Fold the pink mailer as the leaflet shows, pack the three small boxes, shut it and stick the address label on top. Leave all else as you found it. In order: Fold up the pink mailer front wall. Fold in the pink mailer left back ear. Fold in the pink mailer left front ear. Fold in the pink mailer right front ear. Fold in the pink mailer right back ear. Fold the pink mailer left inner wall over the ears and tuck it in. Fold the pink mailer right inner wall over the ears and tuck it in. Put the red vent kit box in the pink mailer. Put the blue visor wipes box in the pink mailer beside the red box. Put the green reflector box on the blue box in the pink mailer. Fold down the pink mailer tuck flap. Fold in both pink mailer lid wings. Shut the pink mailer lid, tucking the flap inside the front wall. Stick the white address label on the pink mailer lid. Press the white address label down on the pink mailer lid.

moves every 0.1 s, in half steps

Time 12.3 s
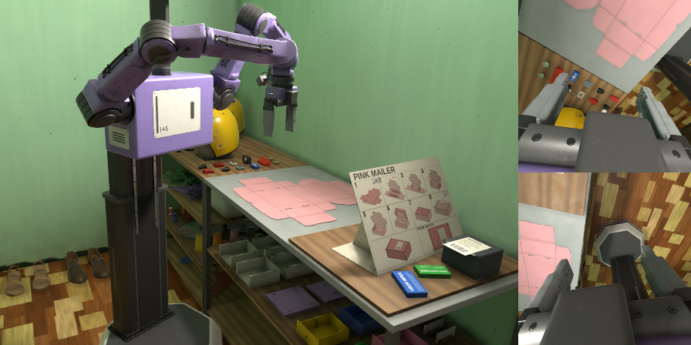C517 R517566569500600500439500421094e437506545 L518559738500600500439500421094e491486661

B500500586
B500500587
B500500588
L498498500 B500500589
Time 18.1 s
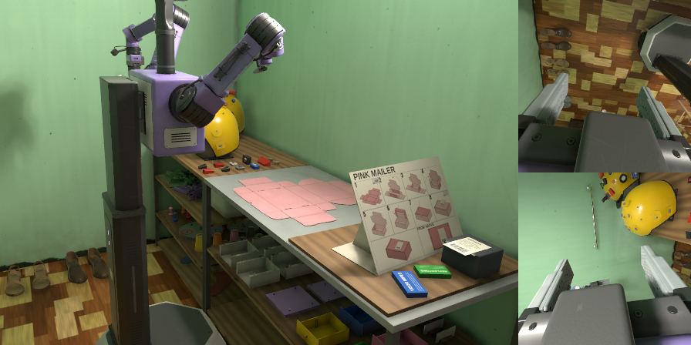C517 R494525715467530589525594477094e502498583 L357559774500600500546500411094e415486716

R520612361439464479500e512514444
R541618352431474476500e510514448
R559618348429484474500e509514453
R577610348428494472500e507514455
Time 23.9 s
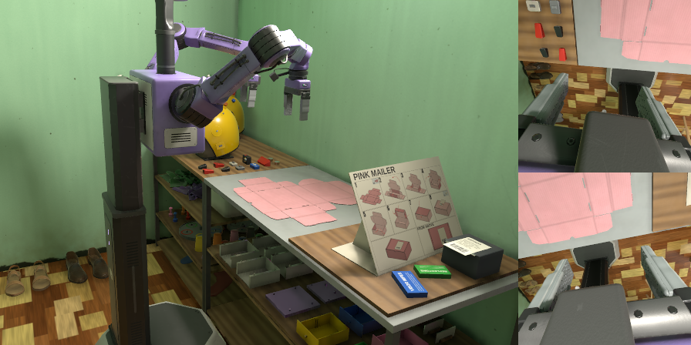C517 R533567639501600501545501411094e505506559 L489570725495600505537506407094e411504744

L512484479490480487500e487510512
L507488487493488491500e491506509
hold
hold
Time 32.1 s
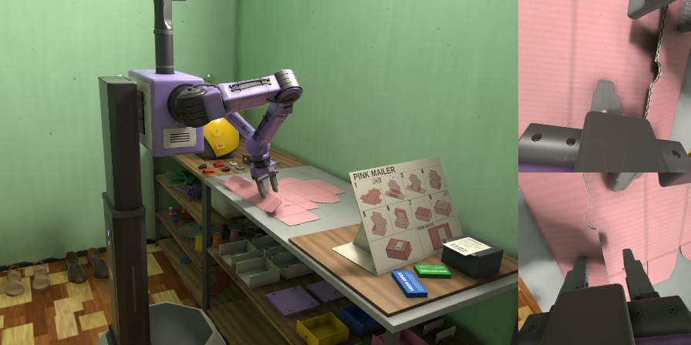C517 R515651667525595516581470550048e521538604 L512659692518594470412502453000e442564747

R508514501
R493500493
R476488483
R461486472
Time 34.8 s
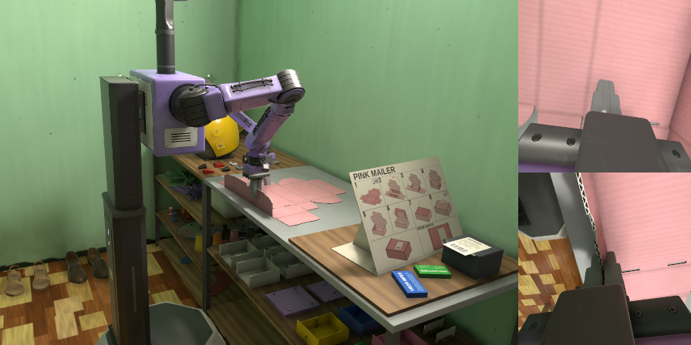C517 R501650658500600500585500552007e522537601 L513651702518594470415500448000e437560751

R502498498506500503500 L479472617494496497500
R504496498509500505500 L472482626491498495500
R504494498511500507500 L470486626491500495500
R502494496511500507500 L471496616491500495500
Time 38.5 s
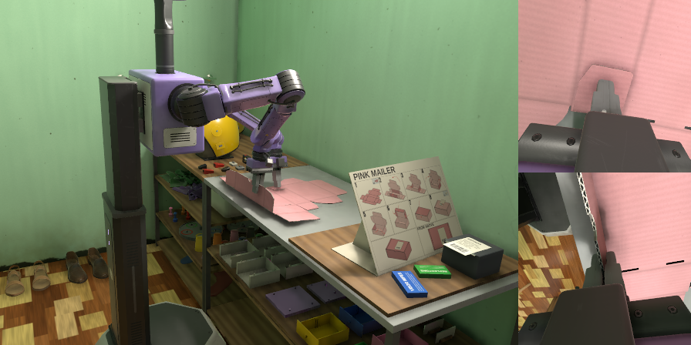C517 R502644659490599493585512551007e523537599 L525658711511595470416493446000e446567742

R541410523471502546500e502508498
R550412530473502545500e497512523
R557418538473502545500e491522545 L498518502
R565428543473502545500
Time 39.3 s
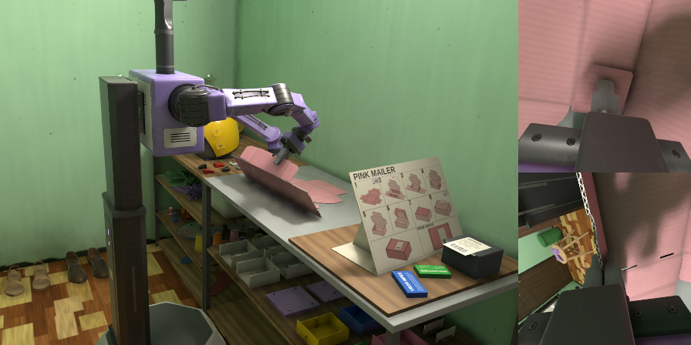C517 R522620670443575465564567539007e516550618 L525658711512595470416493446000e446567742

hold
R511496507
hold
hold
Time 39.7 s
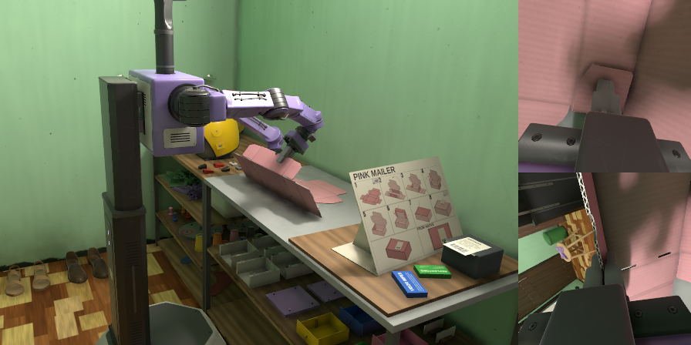C517 R524619671442573465563568538007e513554624 L525658711511595470416493446000e446567742

hold
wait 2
R491508495502500496500
R476516485507500487500
R461524476512500479500
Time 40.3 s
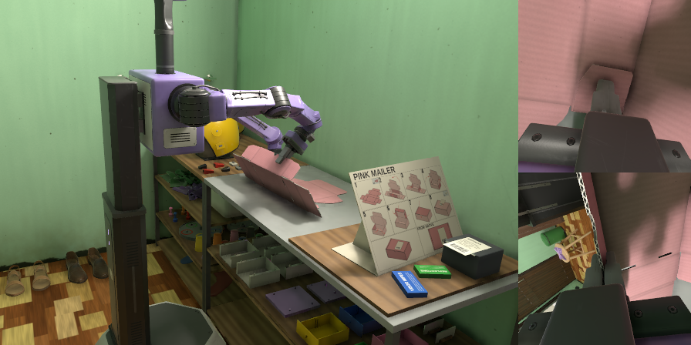C517 R522620670444576466565566539007e515551620 L525658711511595470416493446000e446567742

R452532471515500472500e539438417 L496510504
R444544466518502466500e532444412 L496490515500502502500
R431556464522502461500e525452419 L495470525
R419566463525504457500 L496450535500504502500
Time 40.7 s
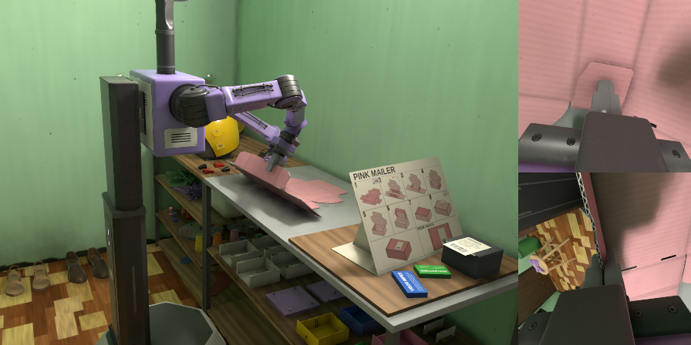C517 R513628665461589476577546545007e521540605 L525656712510595470415493447000e446566744

R409574466525504457500 L494438533
R404580471525504457500 L487438530500504502500
R413578478524504461500e483470528 L483440530
R430566486519504470500e479480545 L475444531504502502500
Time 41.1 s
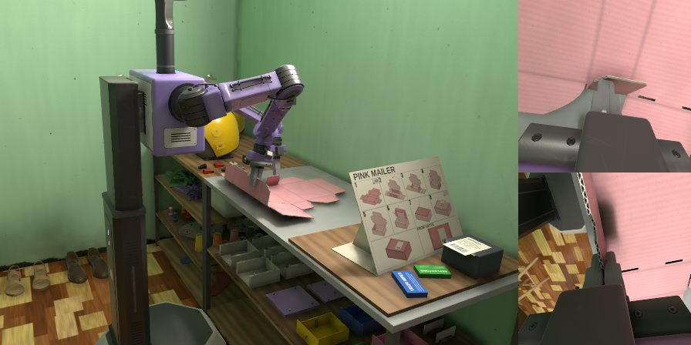C517 R497642660486599491587516547007e520533603 L523645718509595470415492449000e442560748

R451554492513502476500e478492551 L467446528506500501500
R465542494510502483500 L456450521508500501500
R475532495507500487500 L445456510508502501500e451464532
R485518496503500492500 L431464498510502503500e447466530
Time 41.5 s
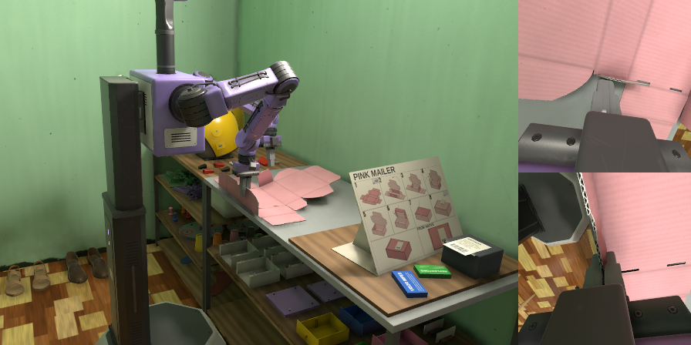C517 R489650658498600499589502546007e517532610 L516636722509596474414494449000e435552753

R494508499 L416474486511502505500e443468529
L400486471513504505500e441468527
L387496461513504505500e437474525
L378500452515504506500e442478521
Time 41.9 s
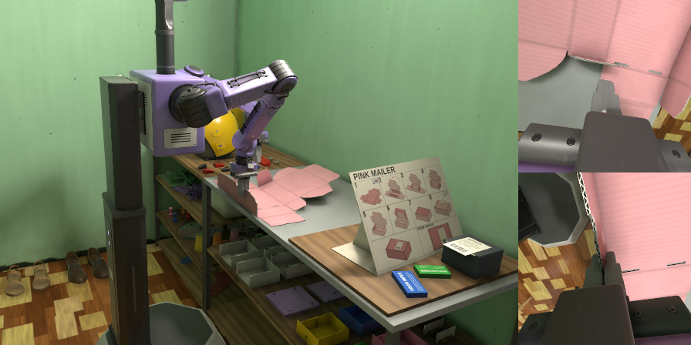C517 R489650658501600500589499546007e516531612 L500633718507598482414497450000e424547758

L375500448515504506500e446480516
L373500448515504506500e451482512
L373502448515504506500e457488509
L375502448515504506500e463490508
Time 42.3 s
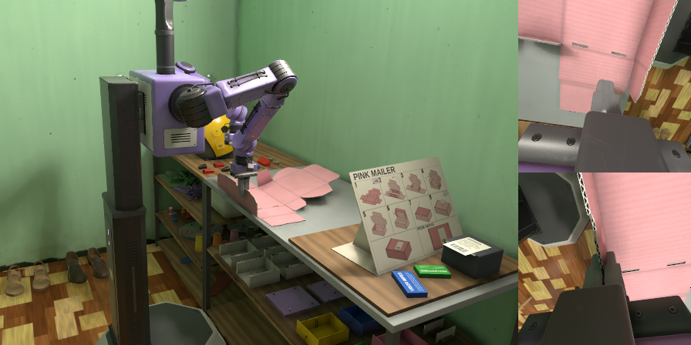C517 R489650658501600500589499546007e516531612 L477633709504599491413499451000e414544761

L382508451513506507500e474496505
L396524458513504507500e492506503
L418546469511504505500
L450576484
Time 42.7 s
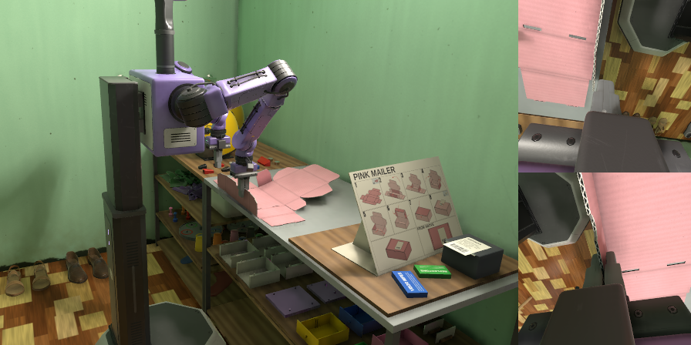C517 R489650658501600500589499546007e516531612 L459636702501600499411501454000e412544762

L480588500502502504500
L511582523
L535560540
L558532548e514512496
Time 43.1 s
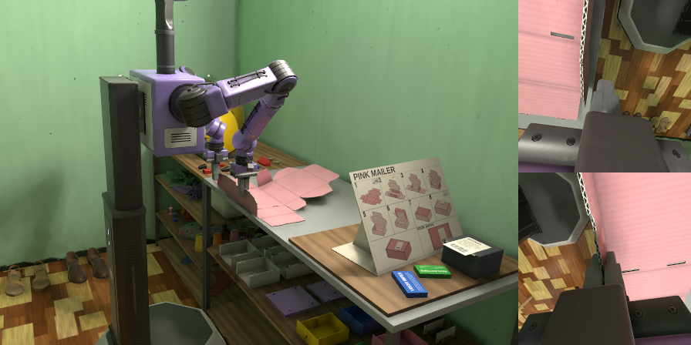C517 R489650658500600500589500546007e516531612 L458650704499600500411499454000e417550761

L573512542e521508493
L585502520498500498500e537500490
L588500496496498496500e552504482
L583500466491498493500
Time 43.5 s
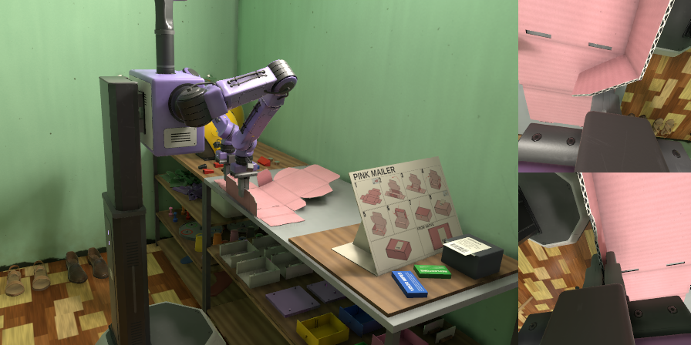C517 R489650658501600500589499545007e516531612 L472652709500600499411499454000e423551759

L568498442487500491500
L543498422485500492500
Re502506502 L521498417485500492500e534514482
L497500422489500493500e523518487
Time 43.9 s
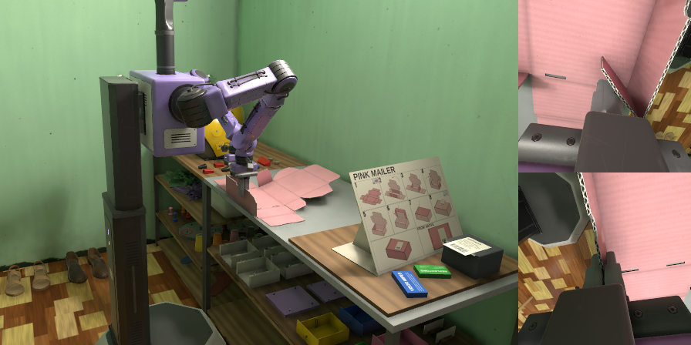C517 R489650658501600500589499545007e516531612 L481652697504600491411500454000e431552755

L485500439e515510492
L486500463496500498500
L492500485
hold
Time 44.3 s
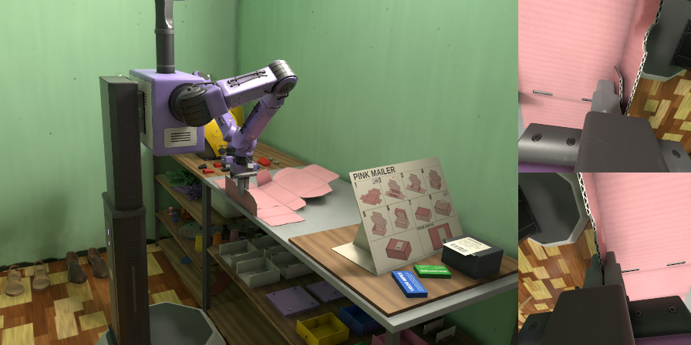C517 R488650658501600500589499546007e516531612 L479652689506599488411500454000e433554754

hold
hold
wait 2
L509480529502500502500
L516458554506500503500
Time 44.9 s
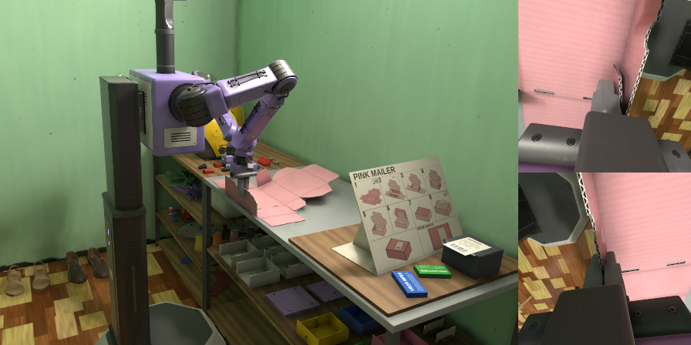C517 R488650658501600500589500546007e516531612 L480650691506599488411500454000e433553754

L517436556504500502500e462460519
L506428532498500500510e454464521
L487428493492500497507
L472438465487500493512
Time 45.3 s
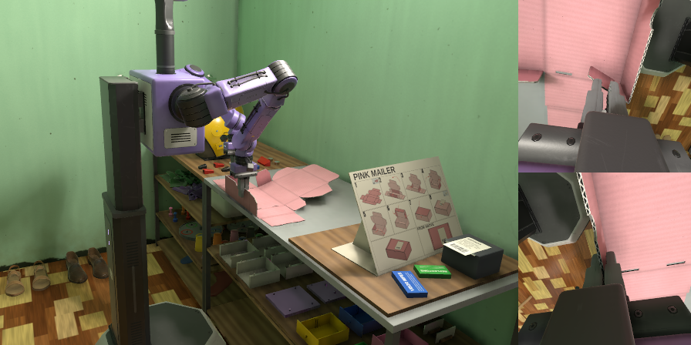C517 R488650658500600500589500546007e516531612 L480637695507599487411500454004e426547758

L462472448485500492500
L462508446485500492522
L475542457489500495500e504534502
L490562469e522542495
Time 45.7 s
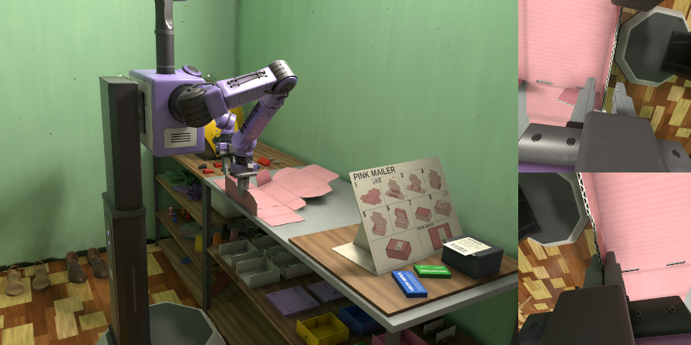C517 R488650658501600500589499546007e516531612 L474639687511597479411500454026e422548759

L504574479e531548488
L508572483
L505550489
L503524494498500500474
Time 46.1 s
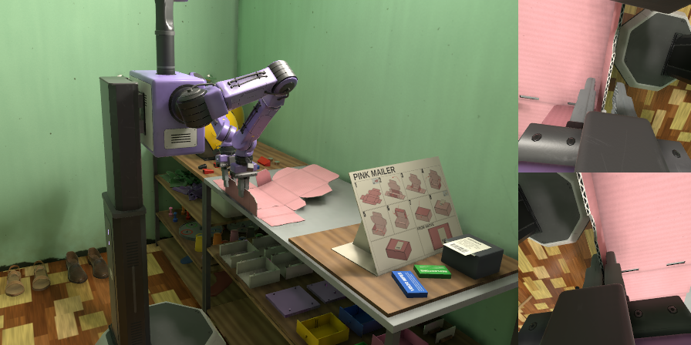C517 R488650658500600500589500546007e516531612 L475650684511597479411500454026e428555757

hold
hold
L500500500500500500500
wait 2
R502506500500500502519
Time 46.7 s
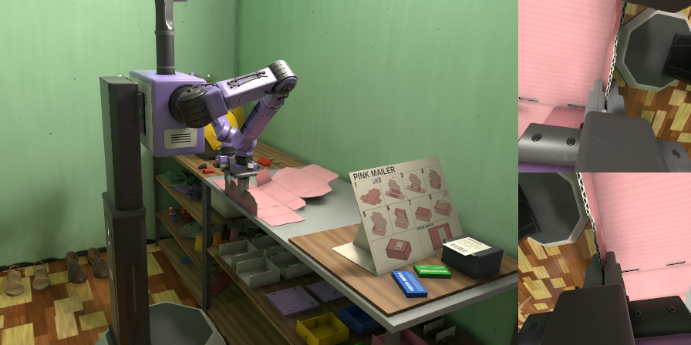C517 R488650658501600500589500546007e516531612 L475650684511597479411500454007e428556757

hold
hold
hold
hold
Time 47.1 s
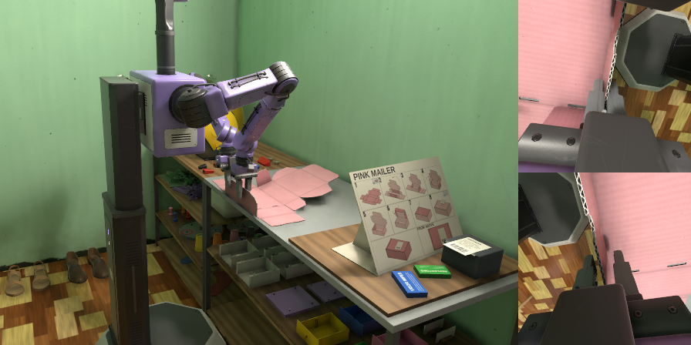C517 R489651658500600500589500546026e516532611 L475650684511597479411500454007e428556757

hold
R500494500
R501460492500500498500
R502424480
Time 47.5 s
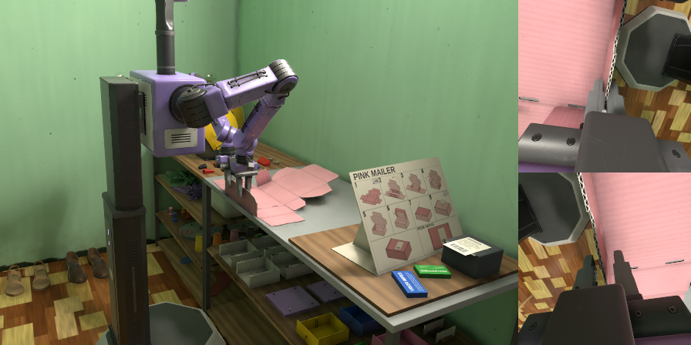C517 R489647658500600500589500546026e516531611 L475650684511597479411500454007e428556757

R501410456
R500424432498500500492
R501452407e504452413
R504480395498500500490e508470412
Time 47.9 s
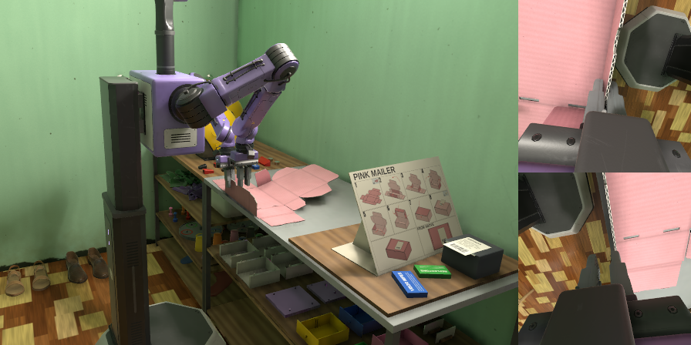C517 R489635645501600500589500546005e515518598 L475650684511597479411500454007e428556757

R505516403 L500500500
R507548423500500500495
R513576454
R524588479e528566517
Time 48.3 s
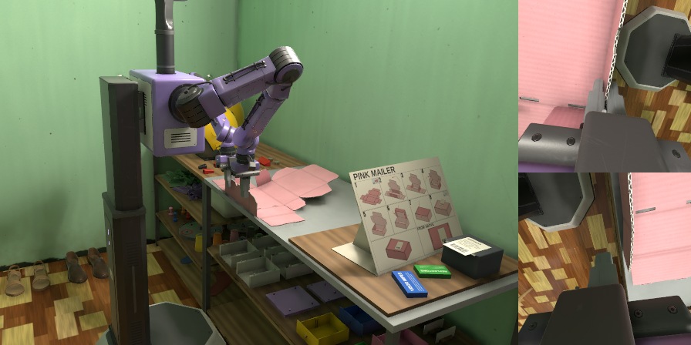C517 R491644633500600500589500546000e518520590 L475650684511597479411500454007e428556757

R546572499e523558509
R567546508e515536494
R578520527500500500500e507516493
R574506546e504512502
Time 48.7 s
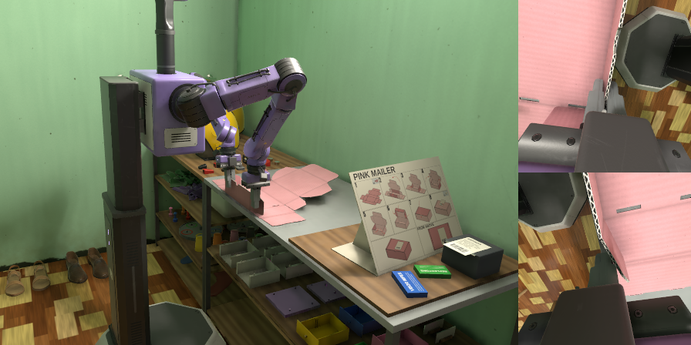C517 R502652635500600500589500546000e521528591 L475650684511597479412500453007e428555757

R554500568504500502500
R532498583508500503500
R502498588513500507500
R478500585515500506500
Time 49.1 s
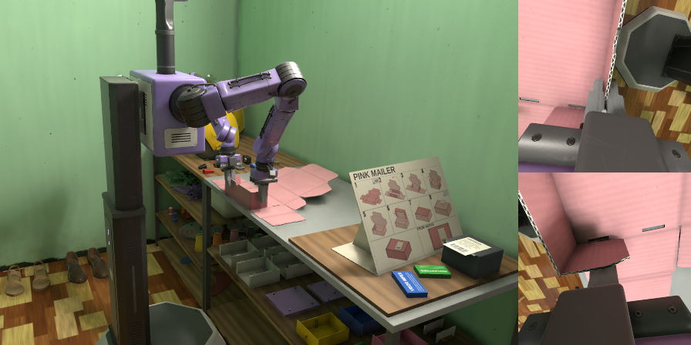C517 R507652649498600504589500546000e522531595 L475650684511597479412500453007e428556757

R454500570513500507500e498518534
R440500553513500507500
R441498533
R451500516506500503500
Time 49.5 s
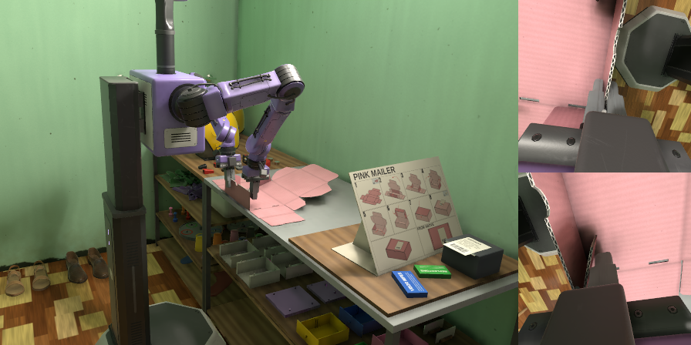C517 R497652658494599511589500546000e521534601 L475650684511597479411500454007e428555757

R468500506
hold
hold
hold
hold
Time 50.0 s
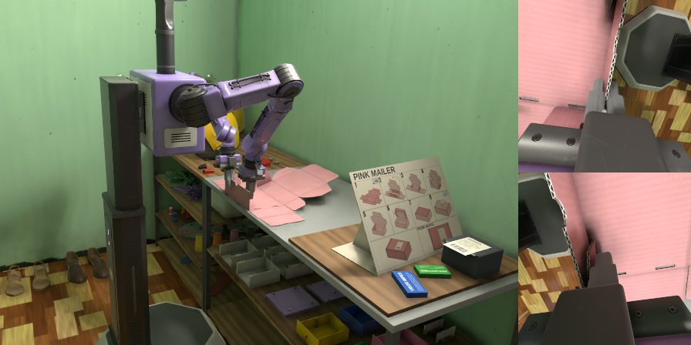C517 R495652659494599512589500546000e520533603 L475650684511597479411500454007e428555757

R504496498
R531478490498502498500
R560458481496504498500
R578440479496516502500
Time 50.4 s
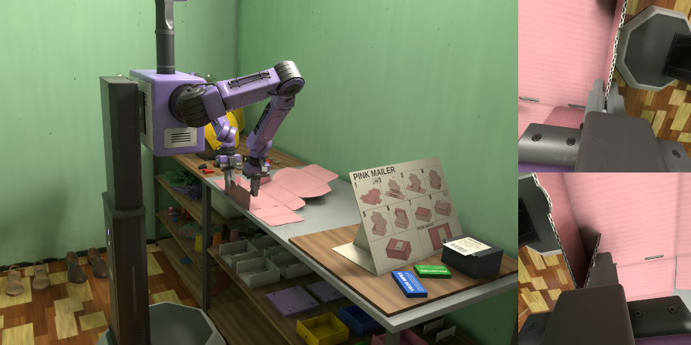C517 R501647657495599511590500544000e521531599 L475650684511597479411500454007e428555757

R576434479501532510510e508476411
R573434486508552517508e507486403
R571440490511570523513e505496401
R578456495511584529500
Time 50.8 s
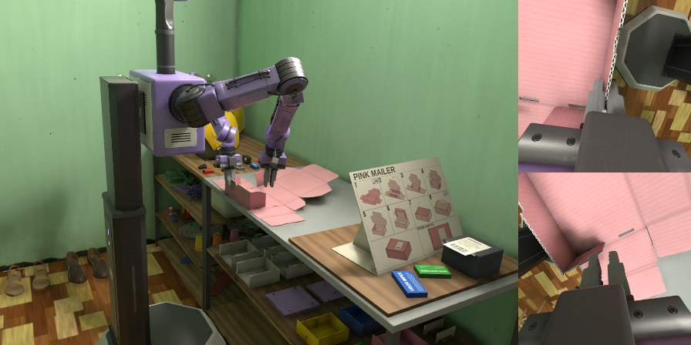C517 R514636654489598518599509513013e522527583 L475650684511597479411500454007e428555757

R586474498508592533510
R597496503504598538500
R603510506501600540511
R606522510499600540500e513550492
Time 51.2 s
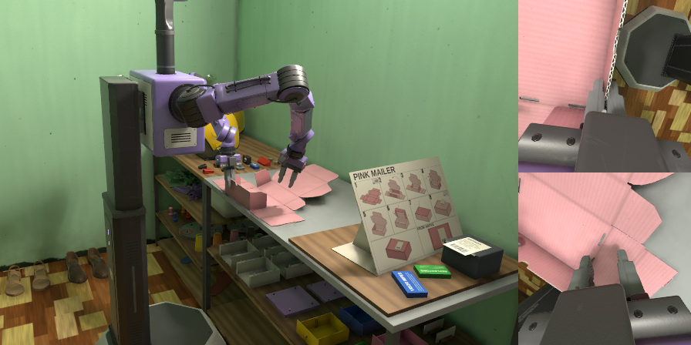C517 R531635654481594530584531456034e523532574 L475650684511597479411500454007e428556757

R604526508499596540510e514554500
R589534506498582534500e513554509
R573540502499564526506
R548550496500540516500
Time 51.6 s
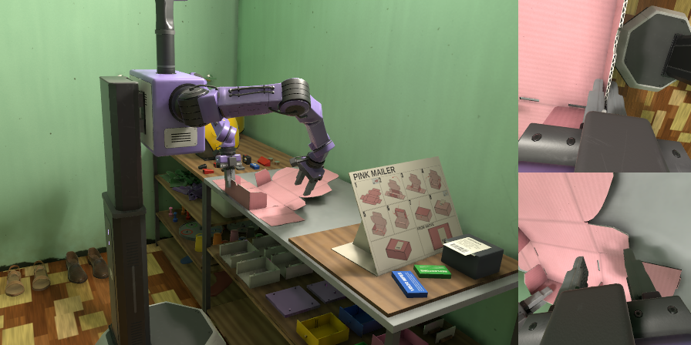C517 R547641655478590539547544424050e525541575 L475650684511597479411500454007e428555757

R529554493501522508500
R513540492
hold
R500506500
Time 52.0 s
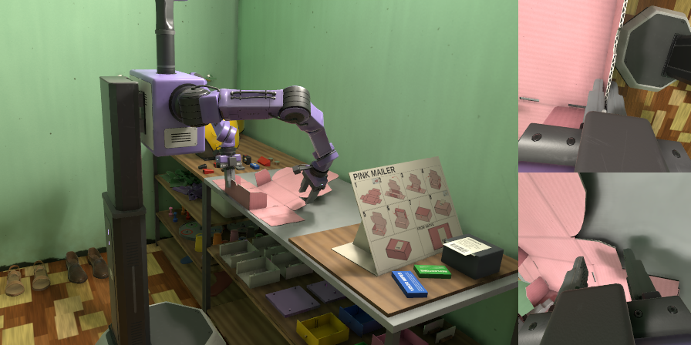C517 R549647654478589540541546421050e526547576 L475650684511597479411500454007e428555757

hold
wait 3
R500498500
R498498500
hold
